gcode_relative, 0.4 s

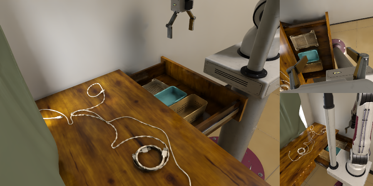R 342 165 314, 0 0 -100, 4 -100 0, 144. Camera -344 846 647, 70 -41 -59, -55 -83 -8

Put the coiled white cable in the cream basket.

G91 G1 X-59.3 Y75.9 Z-5.4 A-0.2 B0.1 C1.4 S103.9
